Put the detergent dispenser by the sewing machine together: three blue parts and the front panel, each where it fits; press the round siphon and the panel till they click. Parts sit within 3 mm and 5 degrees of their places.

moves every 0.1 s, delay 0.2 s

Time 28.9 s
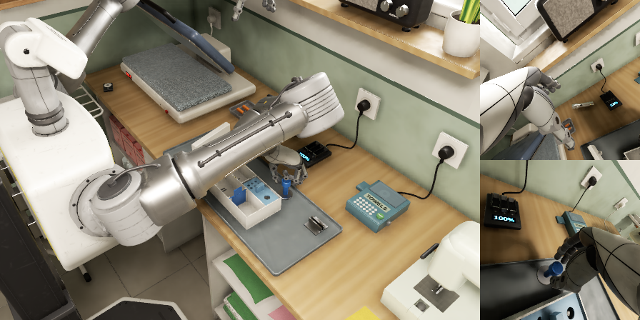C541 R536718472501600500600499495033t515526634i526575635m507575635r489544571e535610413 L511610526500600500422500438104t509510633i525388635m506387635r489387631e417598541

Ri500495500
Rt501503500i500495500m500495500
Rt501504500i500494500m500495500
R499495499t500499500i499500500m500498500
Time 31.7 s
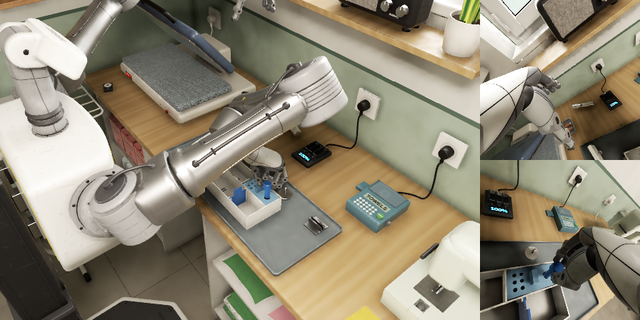C541 R521706458500600501600500494020t515532634i525568636m506568635r489546560e533600407 L511610526500600500422500438104t509510633i525388635m506387635r489387631e417598541

R499504499t499518494
R499507499t499519494
R499507498t499519494
R499508498t499519494
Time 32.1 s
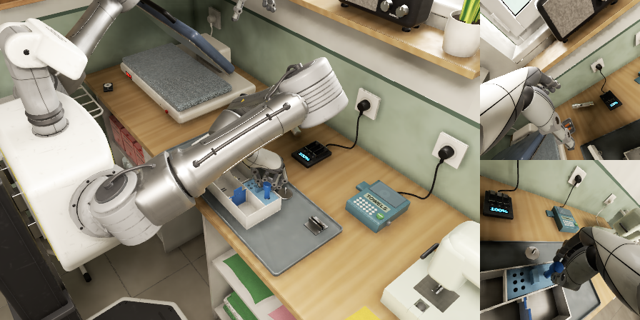C541 R521708457501600502600499494020t515532634i525568636m506567635r489546560e533600407 L511610526500600500422500438104t509510633i525388635m506387635r489387631e417599541

R499509498t499519494
R499508499t499518494
Rt499518494
Rt499518494
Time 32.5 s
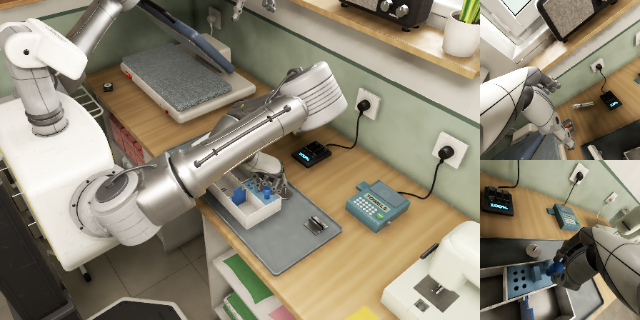C541 R521712457501600502600499494020t515532634i525568636m506567635r489546560e534603409 L511610526500600500422500438104t509510633i525388635m506387635r489387631e417599541

Rt499519494
Rt498519495
R500502499t500529489i498484494m500487494r500500501
R500509499t502539482i497479491m500482491
R499514499t502540481i497478491
